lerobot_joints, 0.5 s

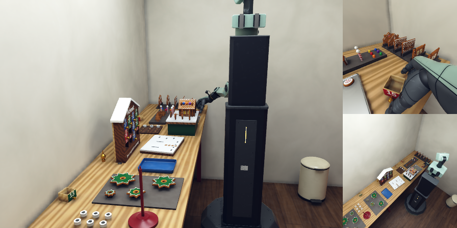R joints -18 27 53 46 -54 -19, 633 360 887, -30 50 -82, 86 50 -1, 80, tips 20 -13 148, 20 120 150, 8 53 89, -14 48 80. Torso joints 789. Base. Camera -2010 190 1611, 95 15 -28, 15 -99 -2
{"j1.pos": -18.1, "j2.pos": 27.5, "j3.pos": 52.5, "j4.pos": 45.7, "j5.pos": -53.6, "j6.pos": -19.1, "grip.pos": 69, "thumb_x.pos": 19.8, "thumb_y.pos": -12.6, "thumb_z.pos": 147.6, "index_x.pos": 20.2, "index_y.pos": 119.9, "index_z.pos": 150.0, "middle_x.pos": 8.2, "middle_y.pos": 52.6, "middle_z.pos": 89.2, "ring_x.pos": -13.6, "ring_y.pos": 48.4, "ring_z.pos": 79.7, "t1.pos": 788.7, "forward.pos": 0.0, "left.pos": 0.0, "turn_left.pos": 0.0}

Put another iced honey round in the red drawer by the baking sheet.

{"j1.pos": -19.1, "j2.pos": 25.3, "j3.pos": 62.8, "j4.pos": 40.9, "j5.pos": -58.7, "j6.pos": -12.3, "grip.pos": 62, "thumb_x.pos": 19.7, "thumb_y.pos": -3.6, "thumb_z.pos": 148.6, "index_x.pos": 19.2, "index_y.pos": 116.8, "index_z.pos": 150.0, "middle_x.pos": 8.2, "middle_y.pos": 53.0, "middle_z.pos": 89.1, "ring_x.pos": -13.6, "ring_y.pos": 48.3, "ring_z.pos": 79.6, "t1.pos": 788.7, "forward.pos": 0.3, "left.pos": 0.0, "turn_left.pos": 0.0}
